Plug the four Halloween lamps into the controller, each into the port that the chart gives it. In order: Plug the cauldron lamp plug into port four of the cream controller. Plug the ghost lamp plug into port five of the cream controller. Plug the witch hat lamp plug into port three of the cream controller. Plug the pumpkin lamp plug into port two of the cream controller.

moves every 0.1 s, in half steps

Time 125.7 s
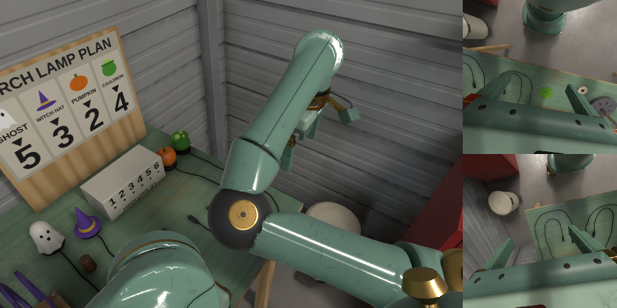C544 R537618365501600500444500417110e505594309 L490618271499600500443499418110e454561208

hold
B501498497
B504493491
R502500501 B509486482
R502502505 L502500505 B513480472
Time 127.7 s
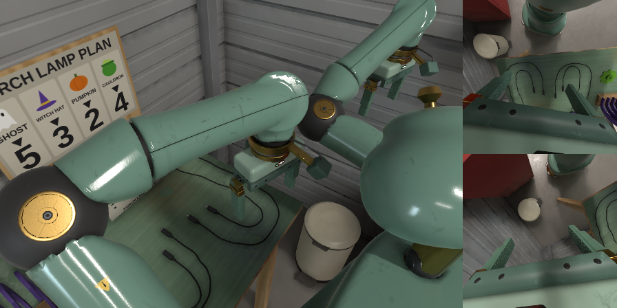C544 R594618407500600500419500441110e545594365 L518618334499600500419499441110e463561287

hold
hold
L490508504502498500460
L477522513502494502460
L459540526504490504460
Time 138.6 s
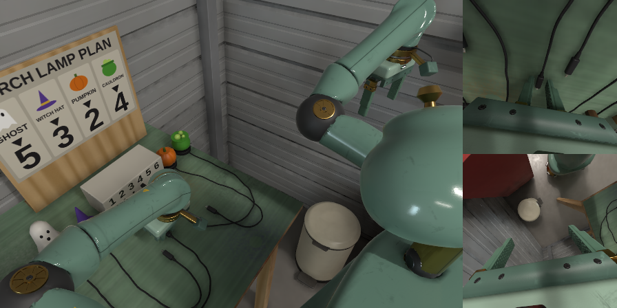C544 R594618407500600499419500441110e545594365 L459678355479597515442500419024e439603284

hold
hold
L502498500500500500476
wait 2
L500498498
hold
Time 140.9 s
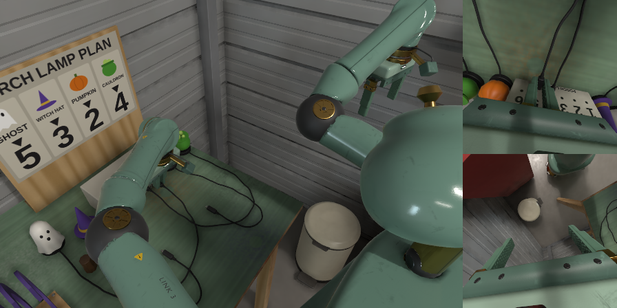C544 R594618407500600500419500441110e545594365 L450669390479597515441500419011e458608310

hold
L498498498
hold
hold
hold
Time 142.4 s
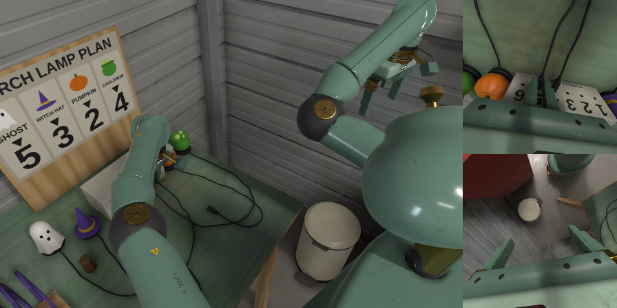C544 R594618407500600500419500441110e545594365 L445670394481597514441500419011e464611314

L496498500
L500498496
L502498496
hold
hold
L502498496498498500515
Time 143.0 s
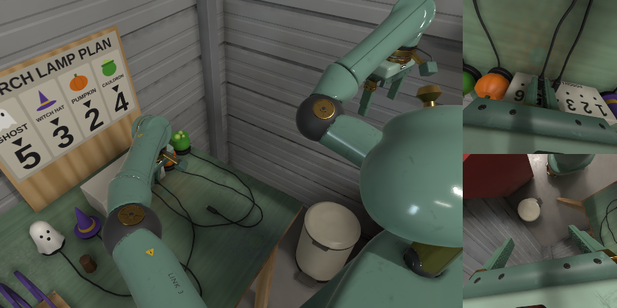C544 R594618408500600499419500441110e545594365 L445670394480597515441501419011e462610313

L502498496498498500513
L502498496500500500500
hold
L500496500
L502482498
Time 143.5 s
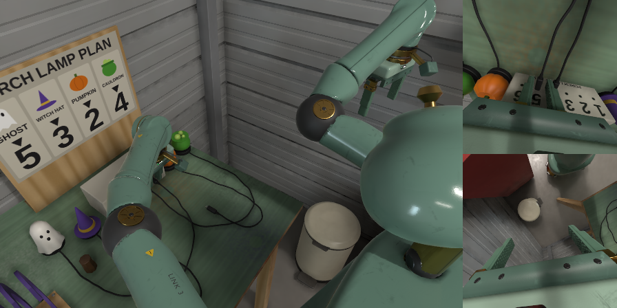C544 R594618407500600500419500441110e545594365 L445670393480597515441500419024e462610313

L506466492
L511462477
L518466457498500498500e458460460
L523484429e441460439
L529502405496498496500e434472423
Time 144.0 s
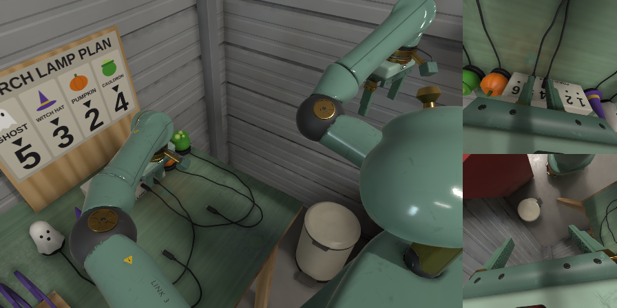C544 R594618408500600499419500441110e545594365 L449662385480597515441500419024e453602304

L531512393e440478421
L533514391496498494500e450480424
L533514391
L533514393494498496500
L531514395494498496500
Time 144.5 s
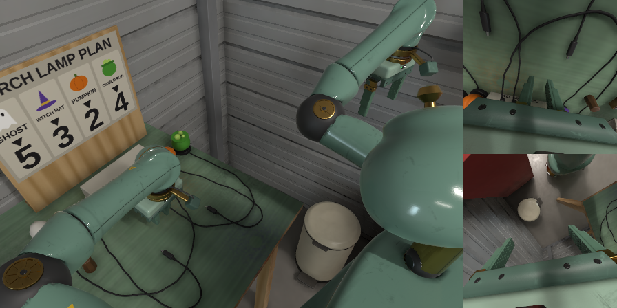C544 R594618407500600499419500441110e545594365 L457665359483598513442501418024e440597283

L531512401494500494500
L524510423
L514506451
L507504474
hold
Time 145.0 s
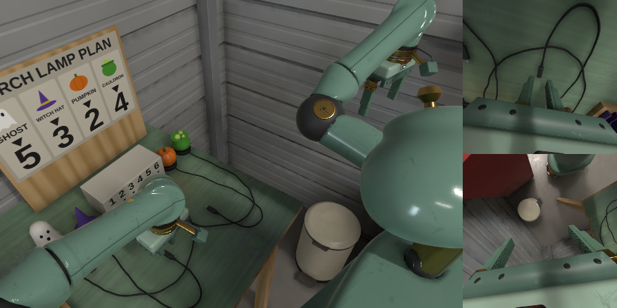C544 R594618407500600499419500441110e545594365 L462668339485598511442500418024e436597271

hold
hold
hold
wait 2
L500510500500498500500
L500522502500496500500
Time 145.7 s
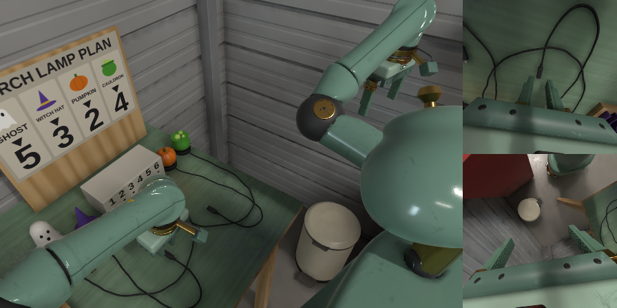C544 R594618407500600500419500441110e545594365 L462668339486598510443500418024e436597272

L500534502500496500500
L500542502500496500500
L500536500
L500526498
L500512498
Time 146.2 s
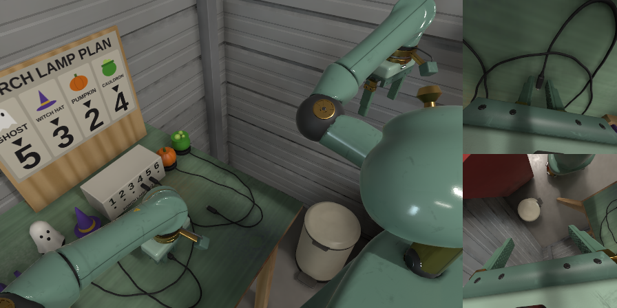C544 R594618407500600499419500441110e545594365 L462678339486598509445500416024e435602274

hold
hold
L500498500500500500476
hold
hold
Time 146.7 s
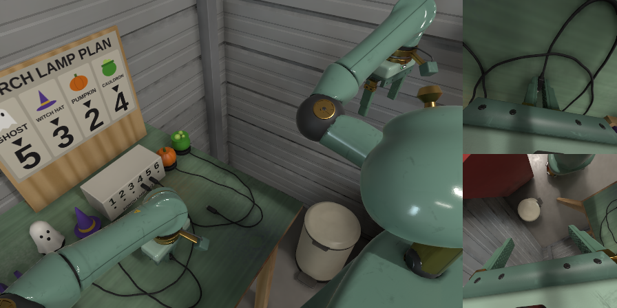C544 R594618407500600500419500441110e545594365 L462679339486598509445500416011e435602274

hold
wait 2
L500486502
L498470508
L493448518
L486434531
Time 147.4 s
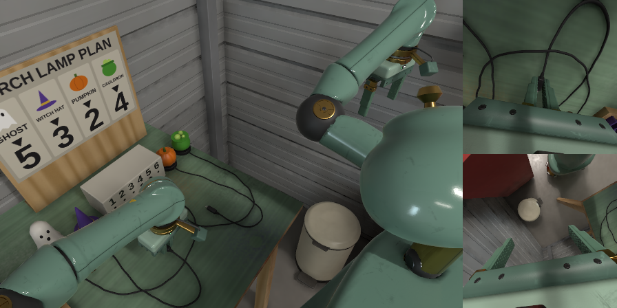C544 R594618407500600500419500441110e545594365 L461671342485598510445500416011e436599274

L477446555500502500500
L468470575500504500500
L462490586500504500500
L460500588502504500500
L460504582502504502500
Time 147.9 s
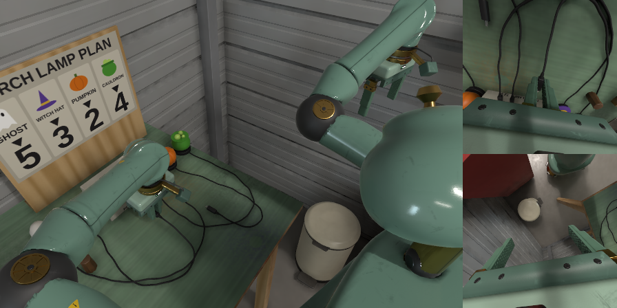C544 R594618407500600500419500441110e545594365 L451665363487599509443500418011e441598287

L458508574502504502500
L457512560
L458516544
L465516528
L473514517
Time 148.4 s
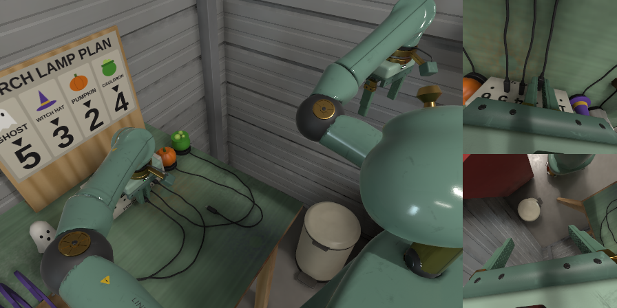C544 R594618407500600500419500441110e545594365 L441669376486599510442500419011e448605298

L486508509
hold
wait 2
L500498498
hold
hold
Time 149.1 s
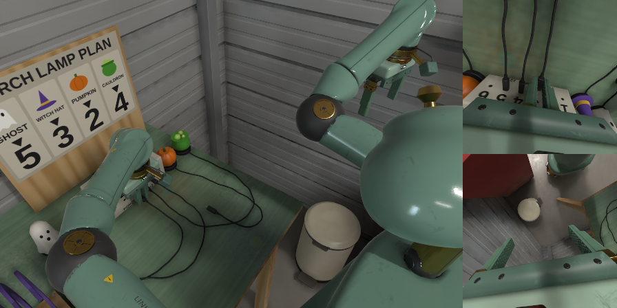C544 R594618407500600499419500441110e545594365 L440669377486598510441500419011e448606299

L496502504500500498500
L492504510498500498500
L489502512498500498500
L488500509
L488498507
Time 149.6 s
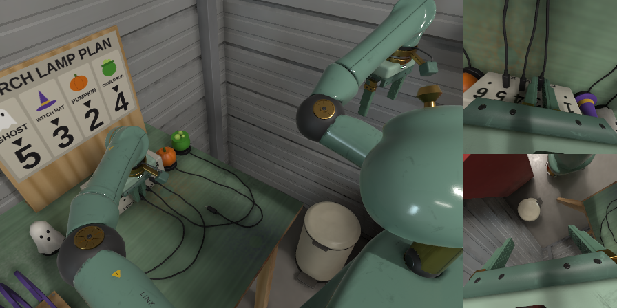C544 R594618408500600499419500441110e545594365 L438670380488599509442500419011e451608302

L488498507
L486498507
L486498507
L486498507
L492498504
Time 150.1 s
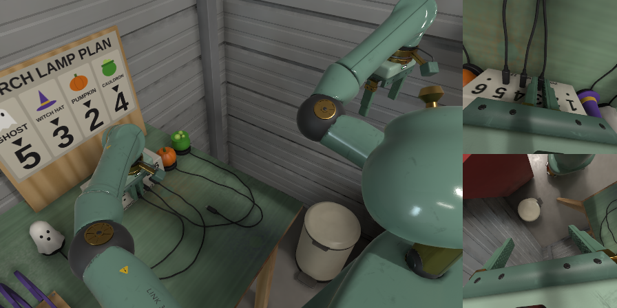C544 R594618407500600500419500441110e545594365 L436670381488599508441500419011e453609305

L498498498
L502498496
L504498494
hold
hold
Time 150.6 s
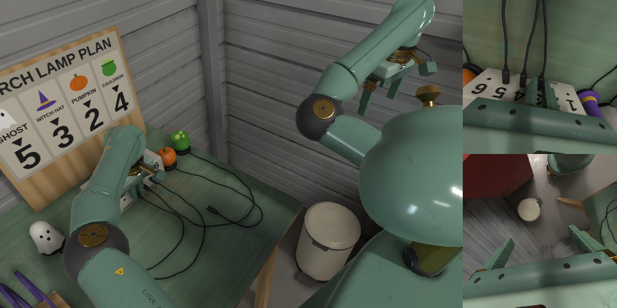C544 R593618408501600499419500441110e545594365 L436670381487599510441500419011e452609303

L504498496498500500514
L504498496498500500513
hold
L500498498
L500496498
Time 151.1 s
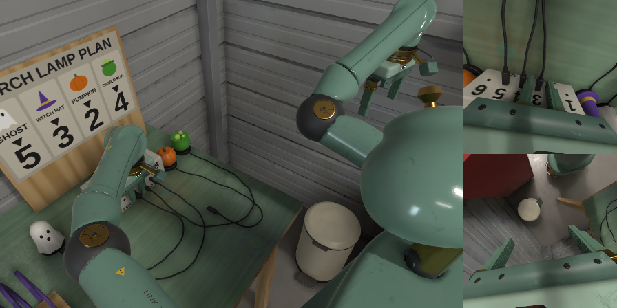C544 R594618407500600500419500441110e545594365 L436670380487599509441500419024e452609303

L502484498
L508470496
L522462493
L539464490
L565480489502498500500
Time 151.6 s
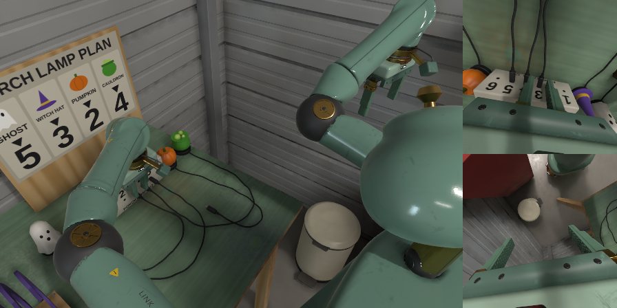C544 R594618407500600499419500441110e545594365 L441663379487599509442500419024e450604301

L587502486e496476494
L599510485500496500500
L603512485
L603512487500496500500
L601512487500496500500
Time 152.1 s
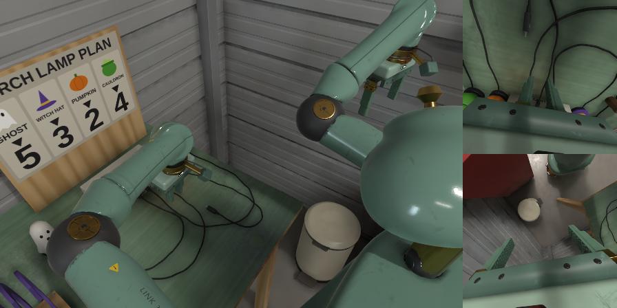C544 R594618407500600499419500441110e545594365 L466665376486599510444500417024e452599302

L601512487500496500500
L593512486
L571508489500498500500
L544504494
L522502497
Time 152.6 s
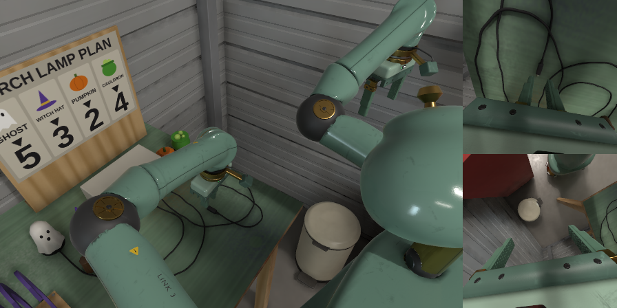C544 R594618407500600499419500441110e545594365 L487668373485598510446500416024e458596307

hold
L502498498
hold
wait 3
L500510498500502500500
L500524498
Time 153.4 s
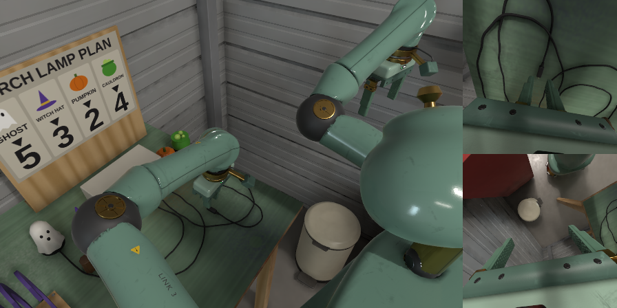C544 R594618407500600500419500441110e545594365 L488669373486598510446500416024e458597308

L500536500500504500500
L500542500500506500500
L502536498
L502526498
L500512500
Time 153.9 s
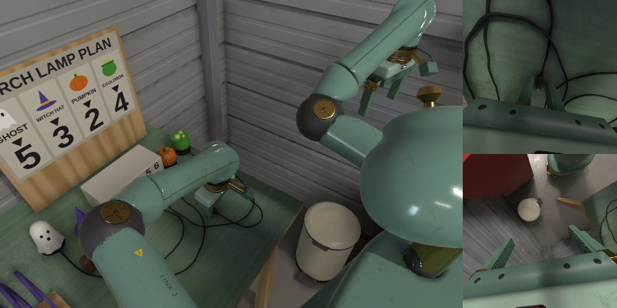C544 R594618407500600499419500441110e545594365 L488678373486599510443500418024e458603309

hold
hold
L502498498500500500476
hold
hold
